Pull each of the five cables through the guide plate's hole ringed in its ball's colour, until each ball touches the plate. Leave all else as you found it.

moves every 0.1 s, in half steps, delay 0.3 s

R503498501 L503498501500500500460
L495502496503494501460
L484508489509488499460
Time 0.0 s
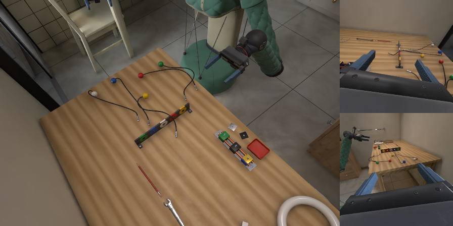C559 R385674529535516408409482462110e390696699 L527675396421524444445513583110e630762476

L473514481514480496460
L467520475519474496460
L463522473521470497478
R501496502 L462524471521468497500
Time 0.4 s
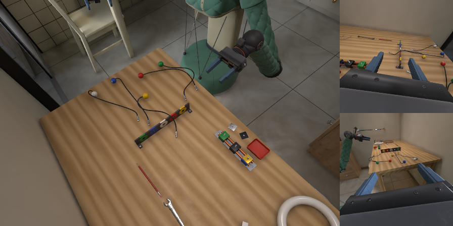C559 R385674529535515408409482462110e390696699 L525677394424527440440510580059e627762474

L462522471520468495500
L462522471522468494500
R503496501 L462522471523468496500
L460524472521470497500e438480455
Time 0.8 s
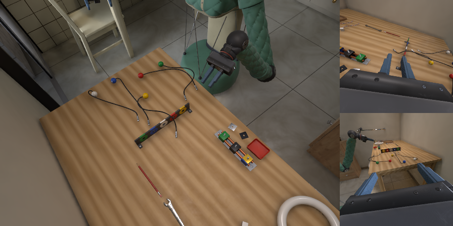C559 R385674528535516408409482462110e390696699 L516682388440538430425501566026e616761467

L460524472520470495500e465462444
L463520473520470495500e498436427
L465522472521470497500e510420419
L467524471521468497500e501420420
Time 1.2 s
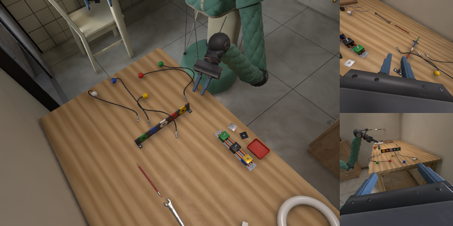C559 R385674528535515408409482462110e390696699 L507687382458552426412495546026e602758457

L465524472521470497500e482430431
L462522471523470496500e468434438
L460522472523470496500e461434442
L462524476521470497500e456440449
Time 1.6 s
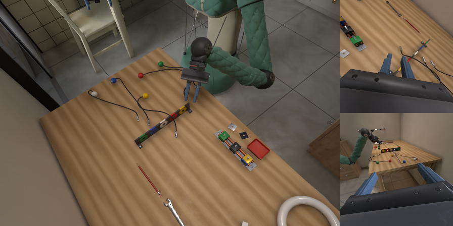C559 R385674529535516408409482462110e390696699 L499693376477564426403492524026e603744442

L464522475521470497500e453444456
L463522473521470497500e447442457
L466522474521472497500e446450464
L465524477520472498500e458436460
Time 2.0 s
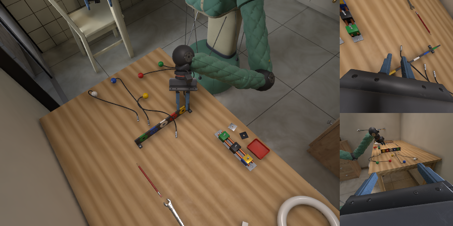C559 R385674528535515408409482462110e390696699 L491698370495575434400493500026e596730430

L474524483517476497500e481426460
L492524491513482499500e498436469
L502518499509488499500e501468486
Le495490496
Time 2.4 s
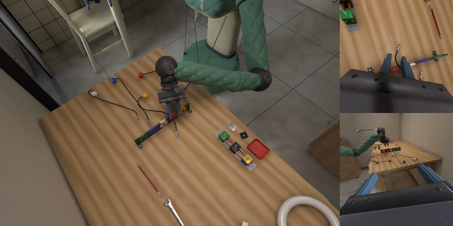C559 R385674528535516408409482462110e390695699 L483704365510584447402498478026e587717421

L501500502
hold
hold
hold
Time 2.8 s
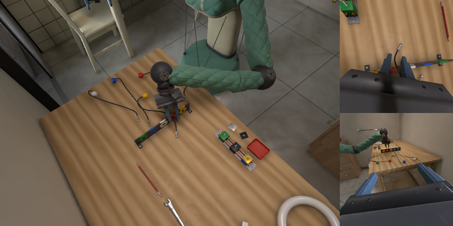C559 R385674529535515408409482462110e390695700 L483707364515586452404500471026e588708417

hold
L505496501
hold
L503496501
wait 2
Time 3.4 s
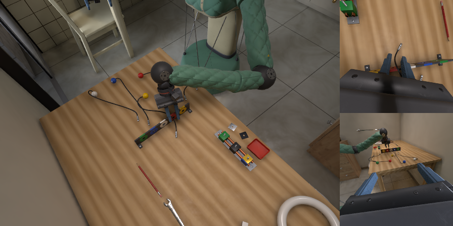C559 R385674528535515408409482462110e390695699 L483707364515586452404500471026e588708417

L503520489501506502500e515484494
L505544476501510502500e535466489
L508548474500510500500e534462487
L505538485e522468489
L503530493e510480494
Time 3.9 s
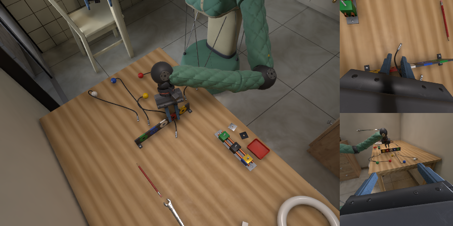C559 R385674528535515408409482462110e390695699 L483707364514587452404500472026e590707416

L503522493501502502500e505488497
L503514498e499496498
hold
hold
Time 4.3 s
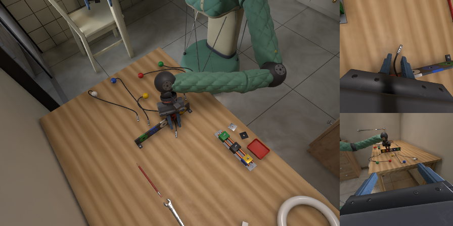C559 R385674528535516408409482462110e390695699 L483718360512587451403500477026e597700414

L500496500500500500474
hold
L503498501
hold
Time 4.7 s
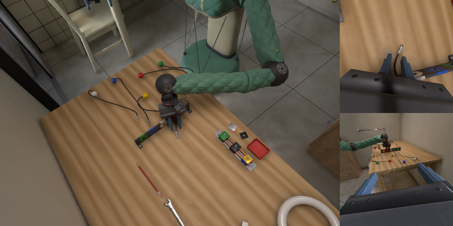C559 R385674528535516408409482462110e390695699 L484720359511587452403500478026e598699414

hold
hold
L500466507497494499500e487474489
L500436516495486499500e483442480
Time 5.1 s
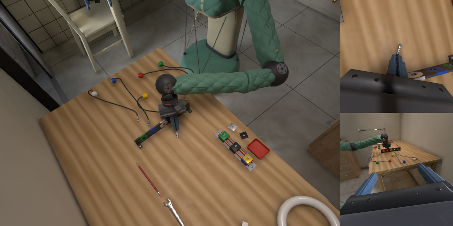C559 R385674528535516408409482462110e390695699 L484720359511587452403500478004e598699414

L498416536493478497500e477420474
L497422558493472497500e470424476
L496446568493474497500e466444483
L496478568496478498500e472458489
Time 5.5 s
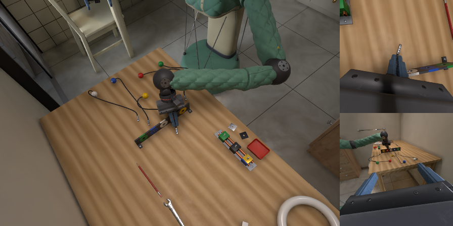C559 R385674528535516408409482462110e390695699 L484712361515585450404500471004e597692412

L497496565498480497500e472452489
L496496568496480498500e473426486
L497498569496480498500e471414487
L498496571496480498500e468406489
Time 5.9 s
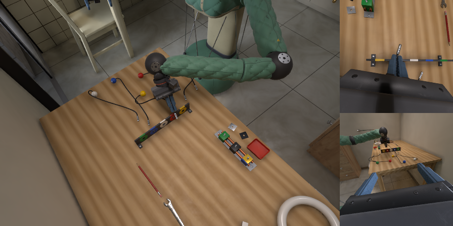C559 R385674528535515408409482462110e390695699 L482703375526583450411501455004e593679408

L499504561496480498500e465424493
L501518548496480498500e463456496
L504532530497484499500e468474498
L508542509499488498500e480482498
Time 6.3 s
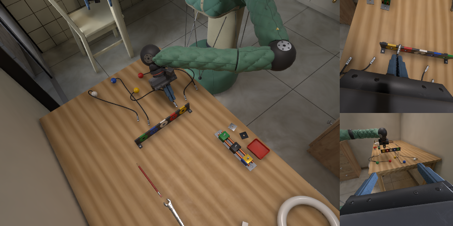C559 R385674529535515408409482462110e390695699 L481703389535580451418500443004e589661405

Re497510490 L511542496499492498500e484486500
L509538492500494500500e484480500
L508530493498496501500e484482500
L505514497
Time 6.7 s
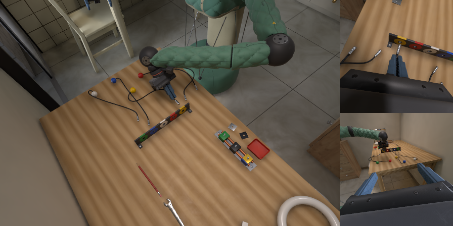C559 R385674528535515408409482462110e390696699 L482711394541578454425500434004e585653405

hold
hold
hold
L502496496504500502500
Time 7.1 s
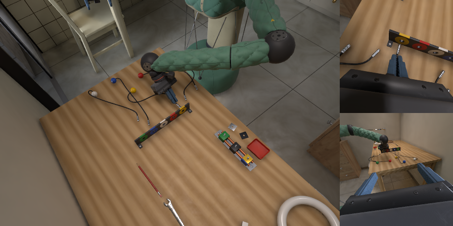C559 R385674529535515408409482462110e390696699 L483716393542578454427500432004e584650405

L503494493507502503500e500488500
L505492492508504505500e503480501
L507492491506504506500e505480501
L512496486
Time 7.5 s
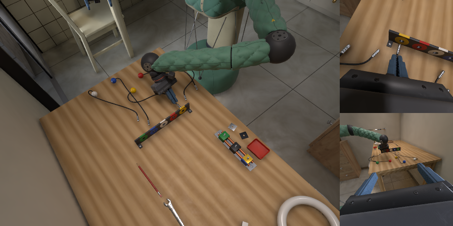C559 R385674528535515408409482462110e390696699 L483716392541579455426500432004e585650405

L516496479
L517498478
L520500479
L520498479
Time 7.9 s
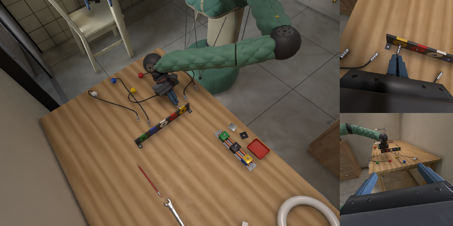C559 R385674529535515408409482462110e390696699 L485715389538582457425500434004e588646405

L518496480500500500518
L511496487
hold
hold
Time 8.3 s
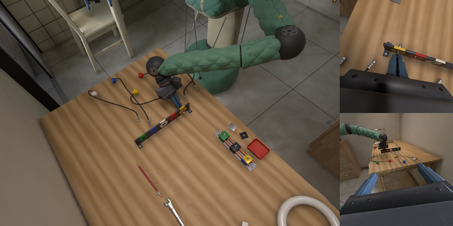C559 R385674528535515408409482462110e390696699 L489715385538582457425501434004e592646406

hold
L501498502
L501494502
L499470503501500502500
L498446504502502503514
L503450501506506515500e525484504
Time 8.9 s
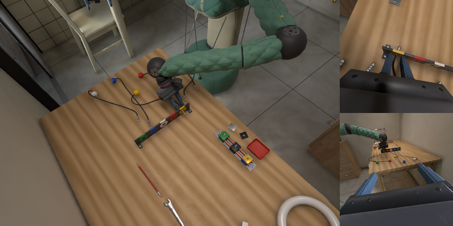C559 R385674528535515408409482462110e390696699 L489715384538582457425501434022e593646406

L510470497509510527500
L515486494512512532500
L515494494513512534500
L512494493513512534500
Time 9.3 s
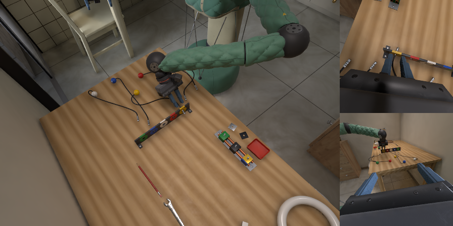C559 R385674528535515408409482462110e390695699 L489708384534584458424499435022e596644406

L513492495513512534500
L511490496513514534500
L511490496511514535500
L510492494511512535500
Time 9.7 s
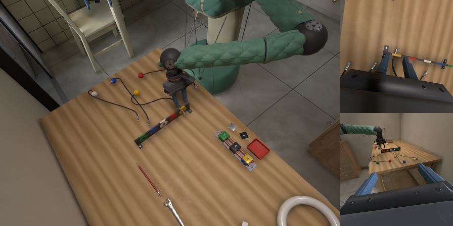C559 R385674529535515408409482462110e390695700 L491706383513592463421487441036e612646409

L510492494513512534500
L511492496513512534500
L511492496513514534500
L511492496513514534500
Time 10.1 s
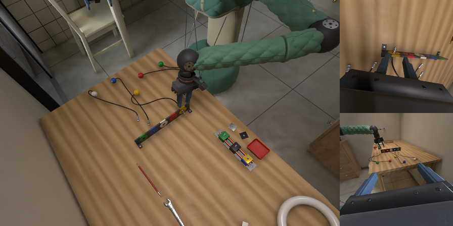C559 R385674528535516408409482462110e390695699 L493705381486595472420472447036e628649414

L510490494513512534500
L511490496513512534500
L509494495513512534500
L505514497512512532500
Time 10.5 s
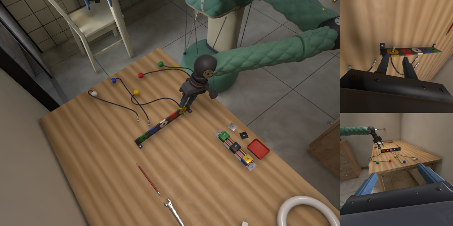C559 R385674528535516408409482462110e390696699 L495703380459590485424457451036e641652420

L503536498510510529500
L501548497508508521500
L500544500504504514500
L498528501501502506500
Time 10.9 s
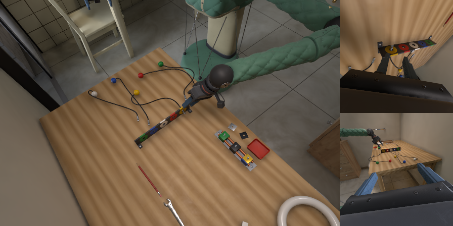C559 R385673528535516408409482462110e390696699 L497704379438578497432444453036e650654424

R500498504 L501508502
hold
hold
hold
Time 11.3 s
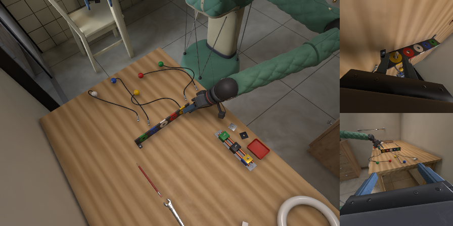C559 R385674528535516408409482462110e390696699 L497713378429571502437438453036e651656426

hold
L498496504
hold
L498496504
hold
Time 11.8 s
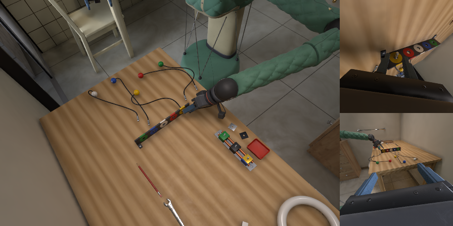C559 R385674528535516408409482462110e390696699 L497713378429571502437439453036e651656425

hold
hold
L496500505500506500494
L491506505500512500500e477500485
L488514500500510500500e474498483
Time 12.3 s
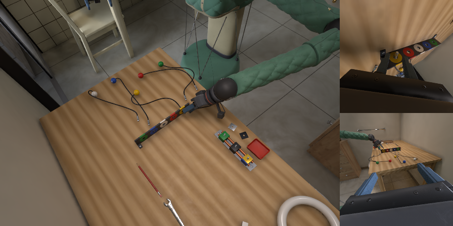C559 R385674528535516408409482462110e390696699 L496713378429571502437439453036e651656425

L488516495
L492508498
hold
L501496502
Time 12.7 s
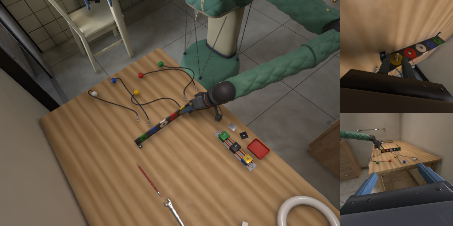C559 R385674528535516408409482462110e390695699 L495715378430571507434439456030e649656424

L501496502498500501470
hold
L501496502500500500500
hold
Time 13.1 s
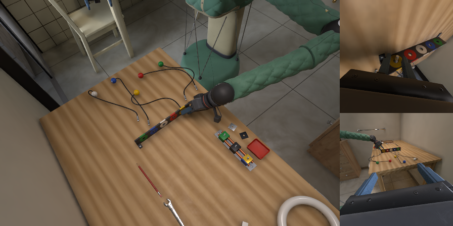C559 R385674528535516408409482462110e390695699 L494717378430571507434439457030e647656423

hold
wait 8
L504496500
L513494487
L523492472
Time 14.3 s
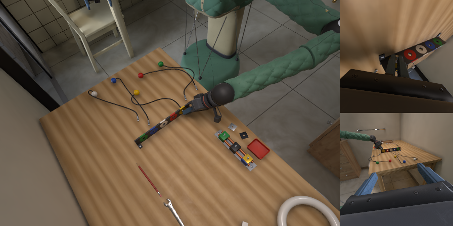C559 R385674528535516408409482462110e390695699 L494717378430571507434438457008e648656423

L529486459498500501500
L533478450494502501500
L540468439492502502500
L546460429490500503500
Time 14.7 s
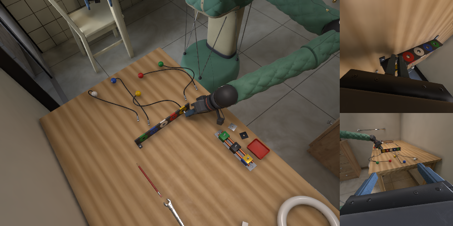C559 R385674528535516408409482462110e390695699 L497716374430571507434438457008e649656424

L548460425489500504500
L550464424488500503500
L549472422488500503500
L550480419489500504500
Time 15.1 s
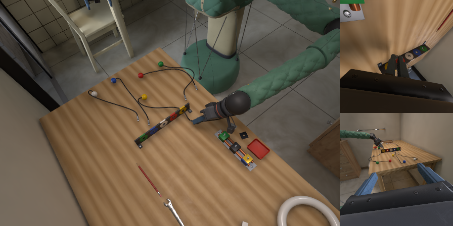C559 R385674528535516408409482462110e390695699 L506710360428570503435435461008e651656425

L551488418487500505500
L551494418488500503500
L550496419488500503500
L551494418488500503500e479500484
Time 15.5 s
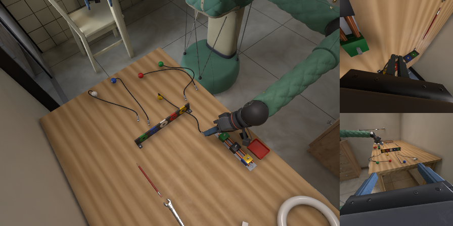C559 R385674528535516408409482462110e390695699 L515706345427568499436431467008e652655426

L553498420488498503500e477500485
L553496420488500503500e474500483
L548498428489500504500
L543494435490500503500
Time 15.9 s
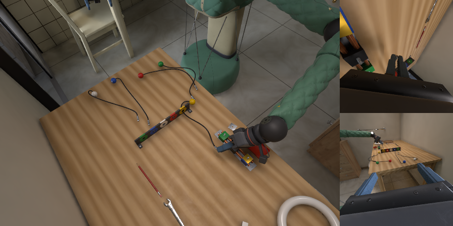C559 R385674528535516408409482462110e390695699 L527706325425566493438426474007e651656425

L532494453494498501500
L523494468496498500500
L516494479497500499500
L507494489
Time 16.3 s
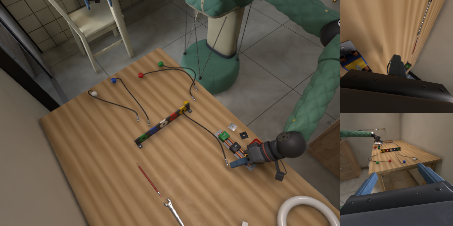C559 R385674528535516408409482462110e390695699 L537706310423563489439423480000e647656423

L502494499500500500500
hold
hold
L495496512497504490528
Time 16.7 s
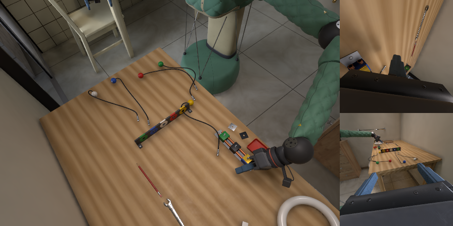C559 R385674528535516408409482462110e390695699 L540706305423563488439423481000e645657422

L489498521492508482500
L484496528489510474500
L484498533486512469500
L482498536487514466500
L484500535487514466500
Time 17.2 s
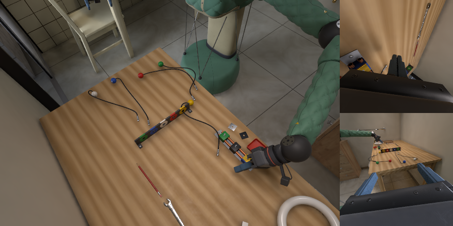C559 R385674528535516408409482462110e390695699 L539706307427568489434426484012e644656421

L482500536487514466500
L482498536486514464500
L482498536486514464500
L484498535485514467500
